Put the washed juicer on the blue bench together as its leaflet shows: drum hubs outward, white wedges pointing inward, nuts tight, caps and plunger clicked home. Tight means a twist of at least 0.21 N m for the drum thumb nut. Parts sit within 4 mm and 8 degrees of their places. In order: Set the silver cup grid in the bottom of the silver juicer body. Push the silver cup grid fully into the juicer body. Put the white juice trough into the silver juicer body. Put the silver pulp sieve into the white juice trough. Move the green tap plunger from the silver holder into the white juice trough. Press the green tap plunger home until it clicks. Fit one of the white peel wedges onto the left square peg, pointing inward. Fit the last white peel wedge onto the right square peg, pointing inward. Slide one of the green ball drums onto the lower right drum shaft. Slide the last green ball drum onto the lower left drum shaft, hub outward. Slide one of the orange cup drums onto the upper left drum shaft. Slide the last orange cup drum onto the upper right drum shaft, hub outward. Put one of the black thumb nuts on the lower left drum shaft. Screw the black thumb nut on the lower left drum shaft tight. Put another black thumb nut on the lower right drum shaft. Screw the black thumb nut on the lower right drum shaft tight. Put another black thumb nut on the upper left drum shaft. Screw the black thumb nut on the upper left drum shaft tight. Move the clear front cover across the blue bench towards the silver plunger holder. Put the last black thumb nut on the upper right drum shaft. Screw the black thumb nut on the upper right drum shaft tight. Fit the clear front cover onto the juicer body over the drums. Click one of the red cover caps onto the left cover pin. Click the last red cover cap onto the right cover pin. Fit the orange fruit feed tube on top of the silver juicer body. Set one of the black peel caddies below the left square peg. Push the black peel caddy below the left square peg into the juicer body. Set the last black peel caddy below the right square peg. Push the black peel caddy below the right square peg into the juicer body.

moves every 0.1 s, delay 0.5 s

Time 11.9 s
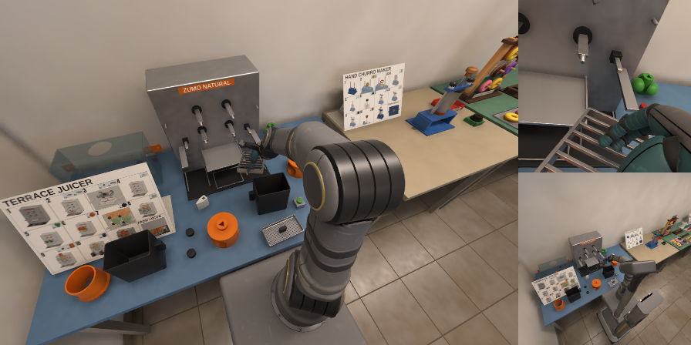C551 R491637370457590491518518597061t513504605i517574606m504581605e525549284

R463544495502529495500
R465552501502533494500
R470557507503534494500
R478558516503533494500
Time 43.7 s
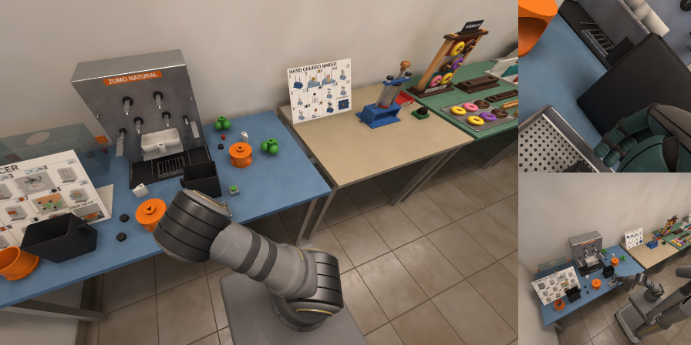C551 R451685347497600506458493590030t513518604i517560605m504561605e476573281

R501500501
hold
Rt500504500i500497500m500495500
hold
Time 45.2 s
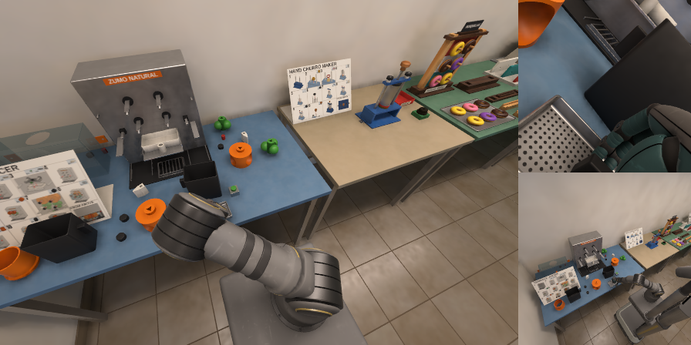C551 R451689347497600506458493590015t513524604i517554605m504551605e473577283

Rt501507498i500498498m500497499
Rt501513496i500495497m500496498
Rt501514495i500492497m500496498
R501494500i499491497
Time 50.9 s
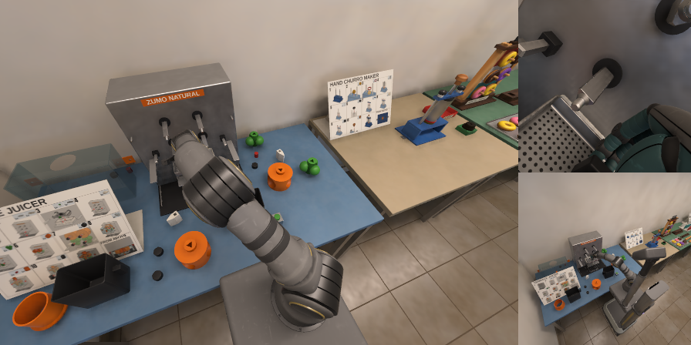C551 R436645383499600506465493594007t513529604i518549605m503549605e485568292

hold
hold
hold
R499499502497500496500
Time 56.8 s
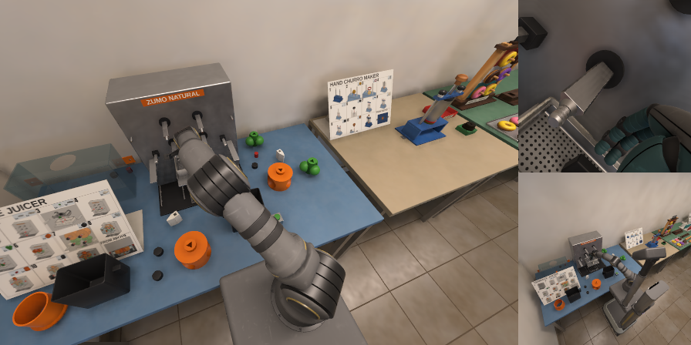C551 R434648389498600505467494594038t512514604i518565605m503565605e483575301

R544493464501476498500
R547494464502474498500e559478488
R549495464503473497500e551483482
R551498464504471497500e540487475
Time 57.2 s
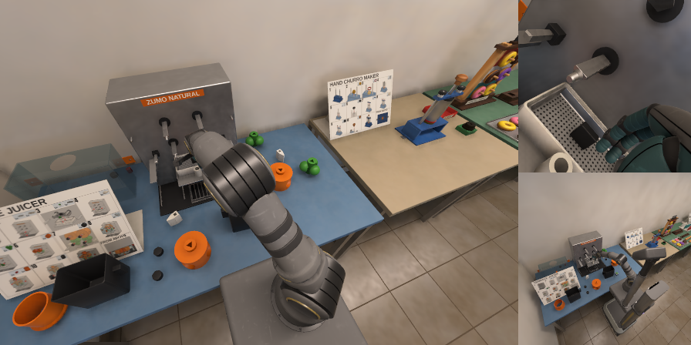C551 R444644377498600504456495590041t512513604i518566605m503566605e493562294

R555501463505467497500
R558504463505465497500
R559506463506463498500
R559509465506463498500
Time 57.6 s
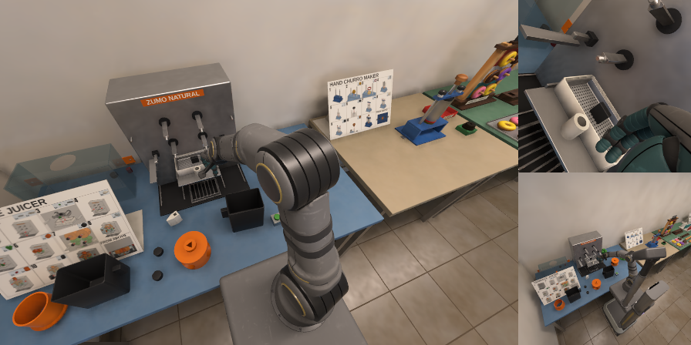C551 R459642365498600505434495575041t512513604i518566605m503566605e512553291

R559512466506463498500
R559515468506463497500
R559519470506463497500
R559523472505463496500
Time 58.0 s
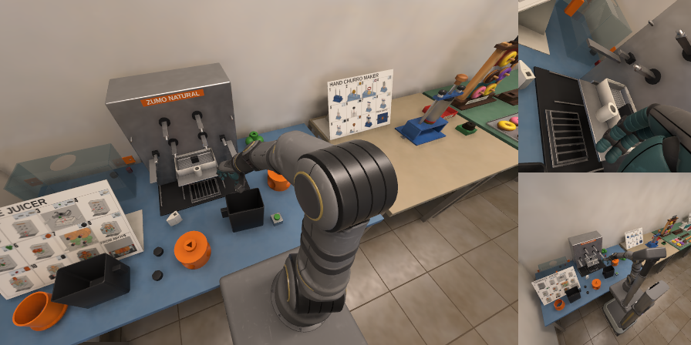C551 R477642353500600510412495546041t512513604i518566605m503566605e523549282

R559530476505465496500
R555539485505472496500
R546550497504482498500
R532556509503491500500e530523557
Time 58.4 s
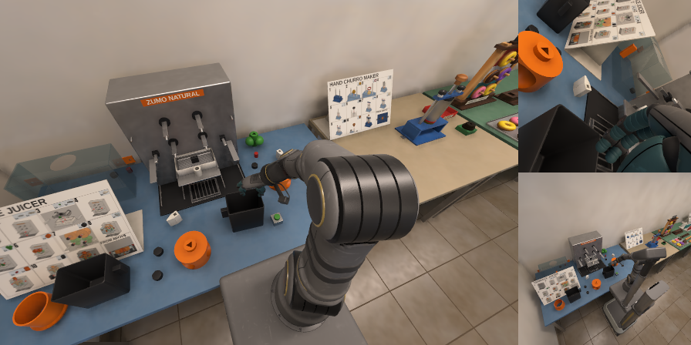C551 R496646342497598517400496506041t512513604i518566605m503566605e526548278

R517556515502496501500e539529553
R505544515e539527538
R500526511501499501500e527518520
hold
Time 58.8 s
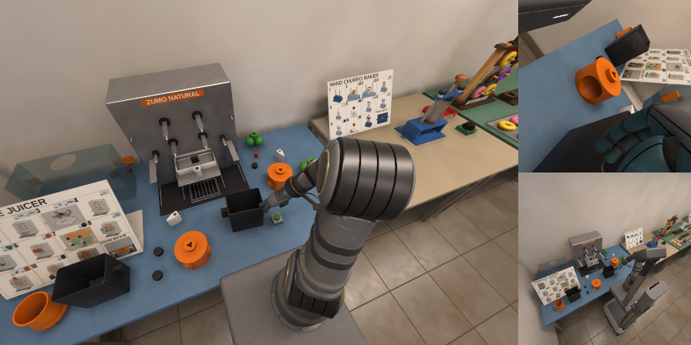C551 R514657335493597522405500470041t512513604i518566605m503566605e530550285

hold
hold
hold
hold
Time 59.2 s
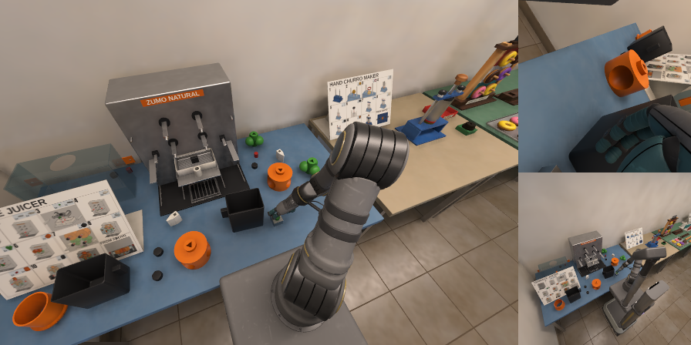C551 R520674339491597523406500465041t512513604i518566605m503566605e541558302

hold
R499500500
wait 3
R497512504e509509509
R495524508e518518517
R495531510e522525521
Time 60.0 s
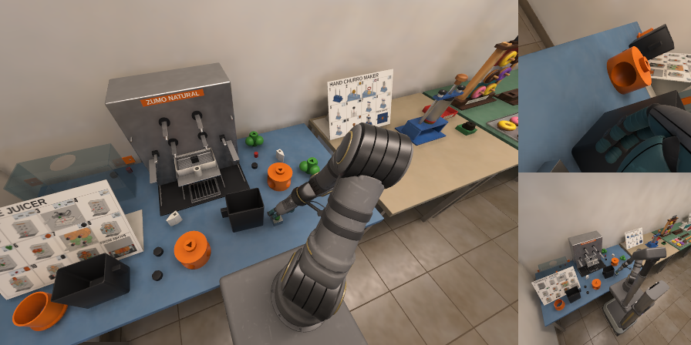C551 R520675340491597524407500464041t512513604i518566605m503566605e544560304

R496531509e521526520
R497525507501501500500e516521515
R498518505e512516511
R499511503e507509506
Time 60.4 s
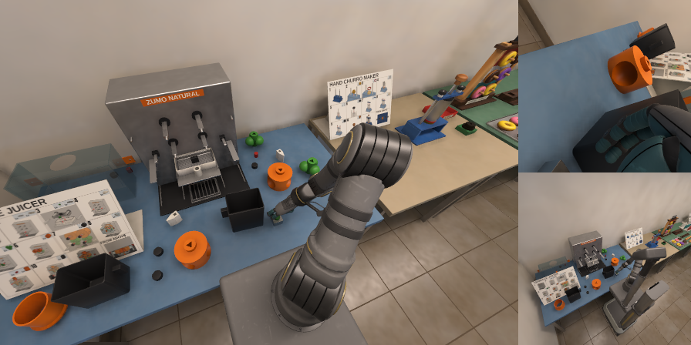C551 R519677341491597524407500464041t512513604i518566605m503566605e545561305

Re503505503
hold
hold
hold
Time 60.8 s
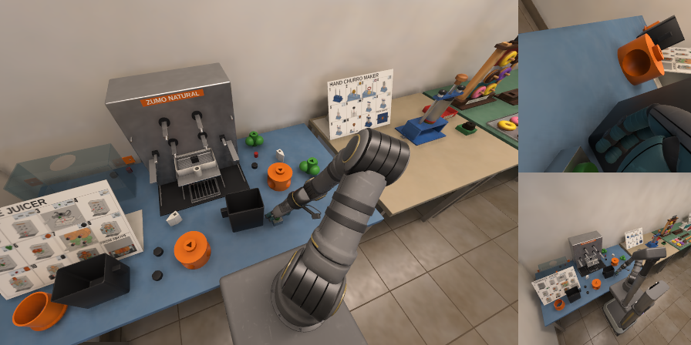C551 R518687343491597524406500465041t512513604i518566605m503566605e551569312

Rt500505500i500495500m500495500
hold
Rt500505500i500495500m500495500
Rt500504500i500495500m500495500
Rt500504500i501500500m500495500
Rt500504500i500501500m500495500
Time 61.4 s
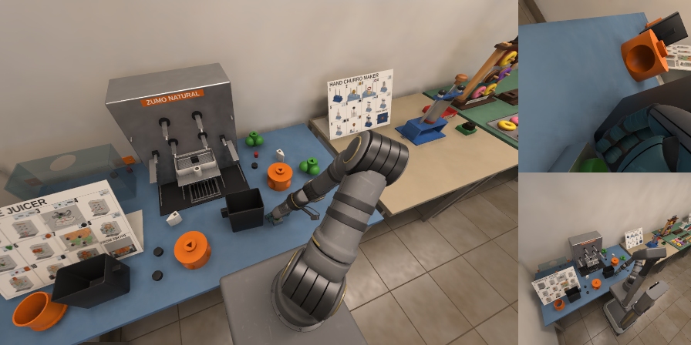C551 R517689344491596525406500465041t512513604i518566605m503566605e553571313

Rt500504500m500499500
Rt500501500
Rt501503500i500497500m500497499
Rt501506498i500495499m501496498
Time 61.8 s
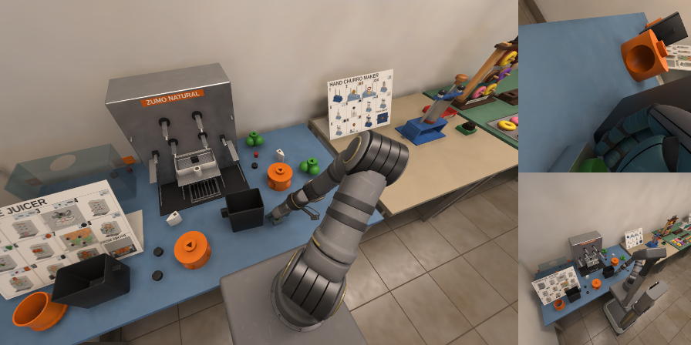C551 R517689344491596525406500465031t512517604i518562605m503560605e553571313

R500496501
R500489501t501506499e502493492
R499482500m500498500e502489486
R500477500t500504500i500498500e503487483
R500480500t500505499i500497500m500497500e501488485
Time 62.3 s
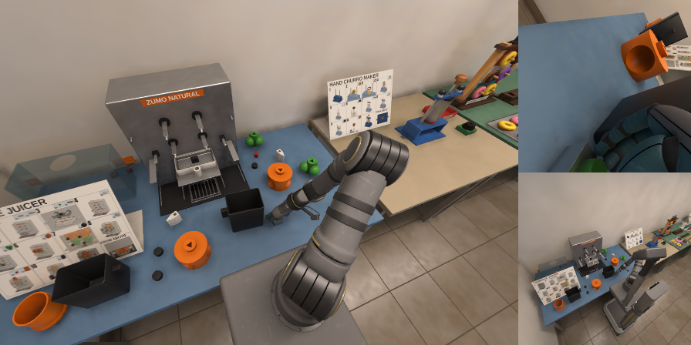C551 R517689344491596525406500465028t512520605i518561605m503559606e553571313

R500487500t500505499i500496500m500497500e501493491
Rt500498501i500501501m500500501e501497496
Rt500499502i500498501m500497501
Rt500500501i500497500m500496500
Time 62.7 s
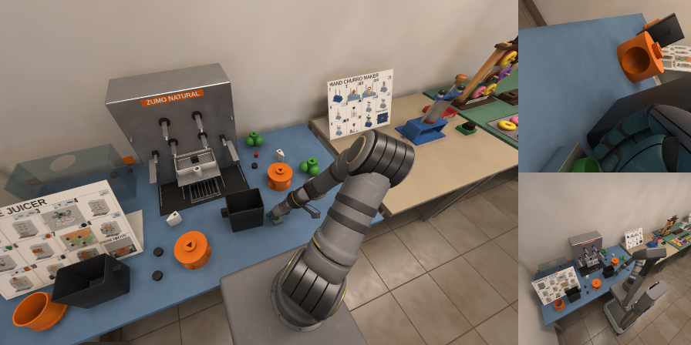C551 R517685344491596525406500465019t513525604i518558604m504555604e553569311

Rt500503500i500495500m500495500
Rt500505500i500495500m500495500
Ri500496500m500495500
Rt500504500i500495500m500495500
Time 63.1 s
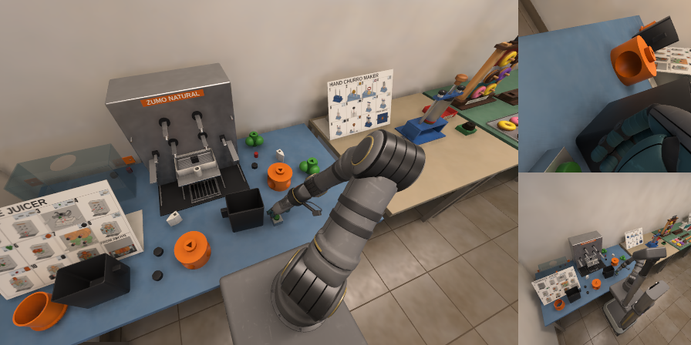C551 R517681344491596525406500465014t513527604i518556605m504553605e553566307

Rt500501500i500498500m500499500
R500496499t500492500i500507500m500510500
R501491498t500486500i500513500m500515500
R502494496t500482500i500517500m500517500e504497492
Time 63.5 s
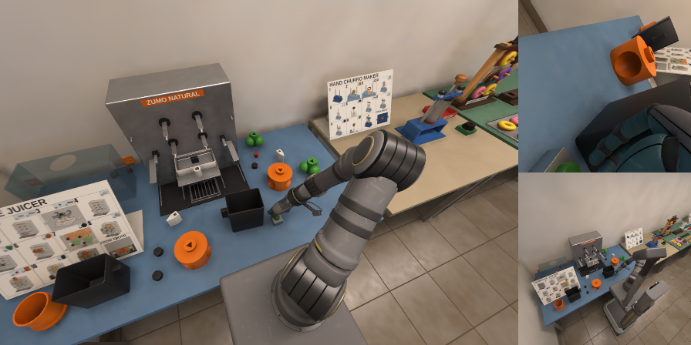C551 R517681344491596525406500465006t513530604i518550605m504547605e554566307

R502502495t500486500i500513500m500514500e512504496
R502507496e514508499
R501506498500499500500
hold
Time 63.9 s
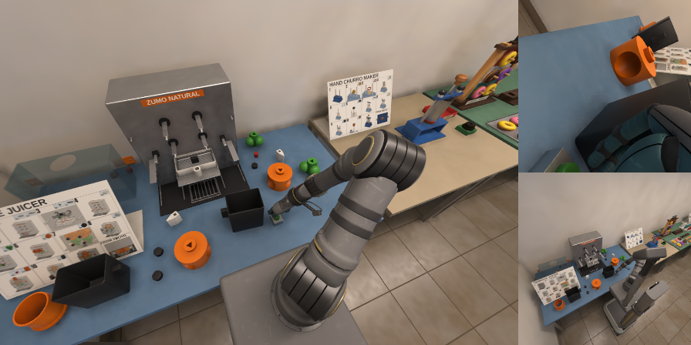C551 R517680343491596525406500465009t513528605i518551605m504550605e553566307

hold
hold
hold
hold
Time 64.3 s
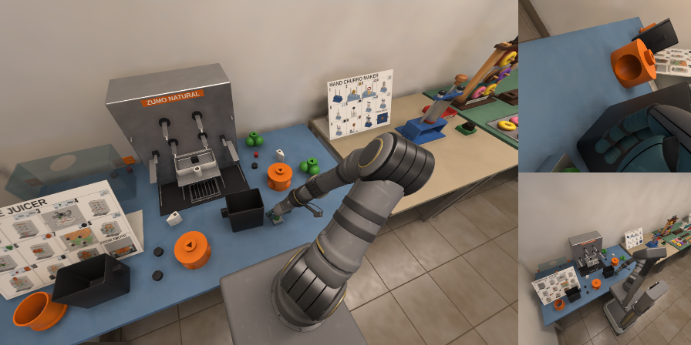C551 R518681342491596525406500465041t513513605i518566605m504566605e556566305

R501494496499499501500e502497494
R503487490498496502500e505494487
R505482483497490506500e511496483
R507481477496484510500e514500486
R509483475494478513500e519508490
R510485476493473514500e523515495
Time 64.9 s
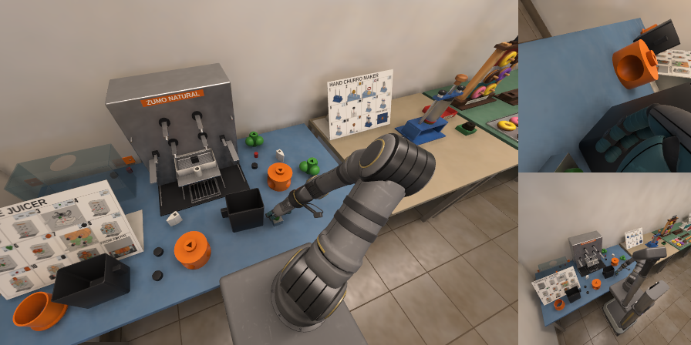C551 R518681342491596525407500464042t513512605i518567605m504567605e557567306

R510487479494470514500e526522499
R510489483495468513500e526526503
R509491489497467511500e523528507
R508493495499466509500e520530510
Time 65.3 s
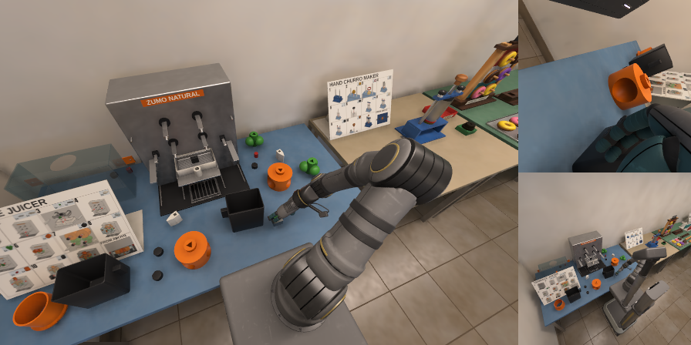C551 R519675336481596520412492453042t513512605i518567605m504567605e559566301

R506495503502466506500e515529512
R504497511505467502500e510527514
R501501521510471496500e504523516
R498505531514476492500e496515519
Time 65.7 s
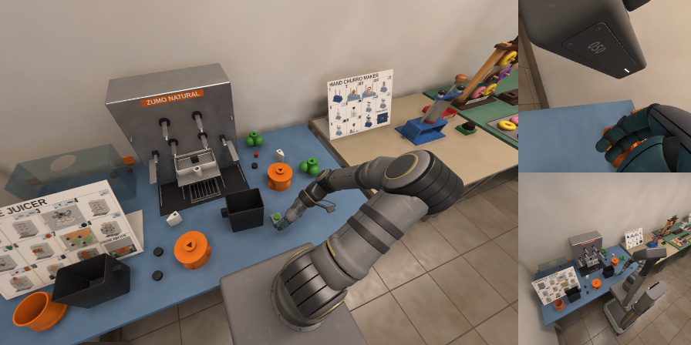C551 R522671329462592504435476428042t513512605i518567605m504567605e567571300

R493513538516484487500e487509524
R489519540517491485500e480503526
R490516530513496488500
R494510517
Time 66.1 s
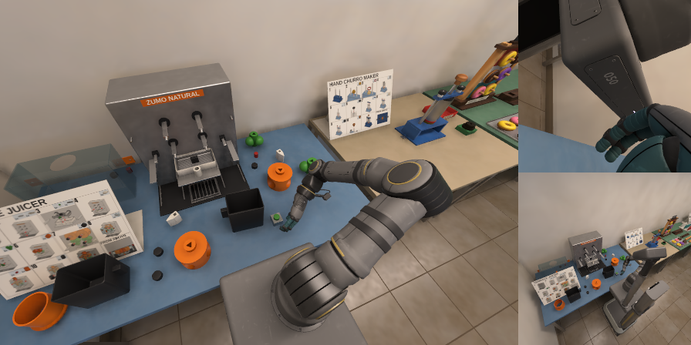C551 R524669329457590491468475408042t513512605i518567605m504567605e573580303

hold
hold
hold
hold
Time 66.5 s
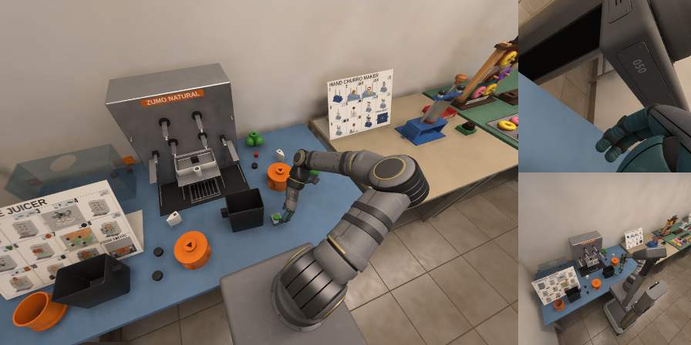C551 R522674341471596500484495401042t513512605i518567605m504567605e570585311

R496512501
R493523501
R492531502
R492530502
R494525501500501500500
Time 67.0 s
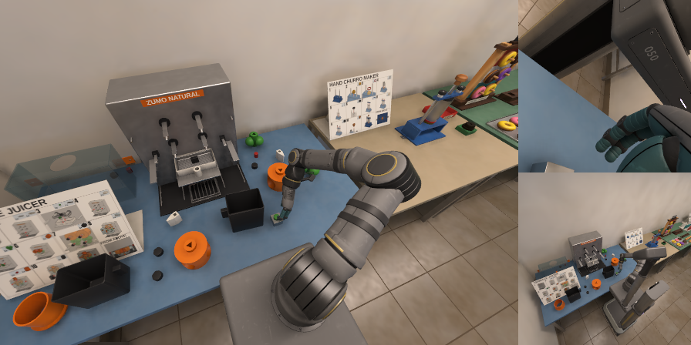C551 R521676344475597504484500401042t513512605i518567605m504567605e567585313

R495518500
R497511500
hold
hold
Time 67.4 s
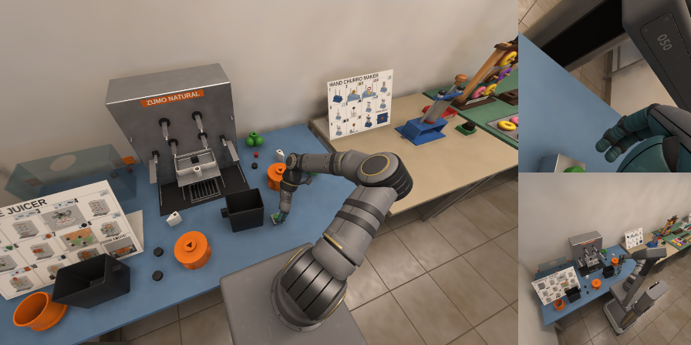C551 R519683344474597504484500401042t513512605i518567605m504567605e567589316

hold
Rt500504500i500497500m500497500
Rt500506500i500495500m500495500
Ri500495500
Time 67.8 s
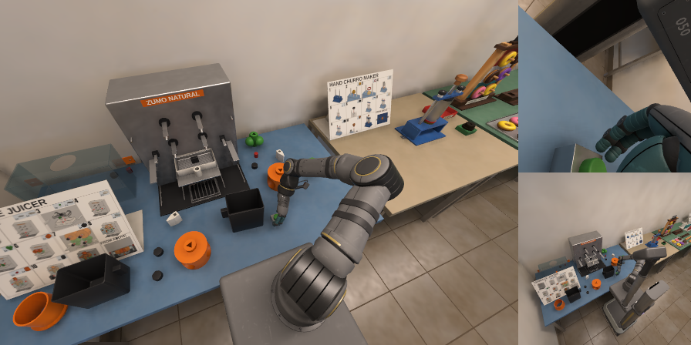C551 R518689344474597504484500401042t513512605i518567605m504567605e566593319

Rt500505500i500499500m500495500
Rt500505500m500495500
Rm500495500
Rt500505500m500495500
Rt500499500m500495500
Rt500499500m500495500
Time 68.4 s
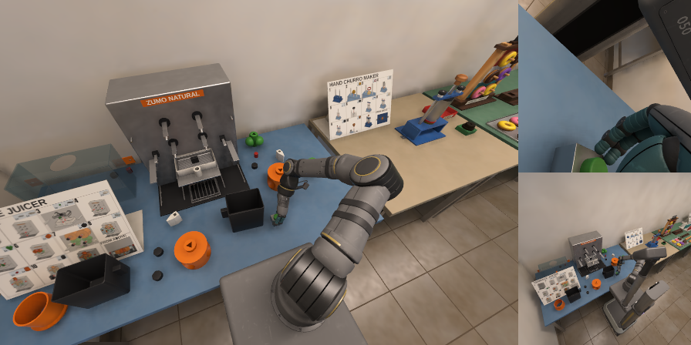C551 R518689344474597504484500401034t513516605i518564606m504563605e566593319

Rm500495500
Rm500497500
Rt501506499i500497499m500499499
Rt501510498i500494499m500499499
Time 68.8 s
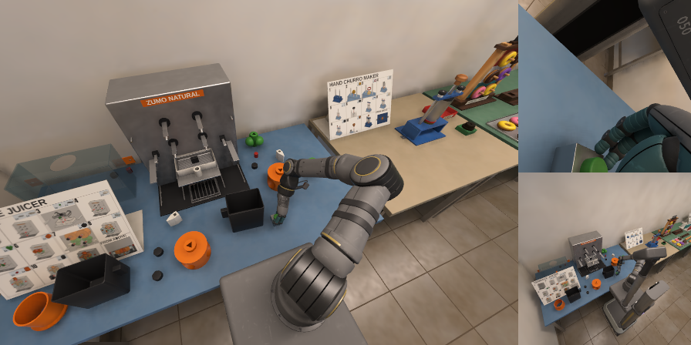C551 R518689344474597504484500401029t512519605i518564606m504557605e566593319

Rt501511498
R500499500t501511498i500494500m500498499
R500492500t502512497i500494499
R500485500
